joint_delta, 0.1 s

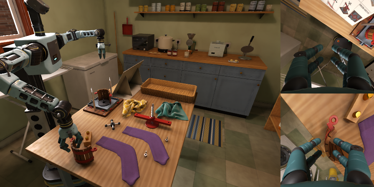R joints 68 102 -105 98 90 -54 -30, 283 -554 110, 0 0 -100, 90 44 0, 30, tips 19 -23 131, 19 23 131, -19 23 131, -19 -23 131. L joints 95 82 -87 114 -86 96 -60, 408 365 329, -1 0 -100, -4 -100 0, 20, tips 18 18 131, 19 -18 131, -19 -18 131, -19 18 131. Torso joints 859. Base. Camera 543 -1192 725, 13 87 -47, 99 -15 0

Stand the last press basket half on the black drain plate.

R489484484488497533506499i500500500m500500500r500500500 L500500500500500500500501t500500501i500500500m500500501r500500500 B500500500
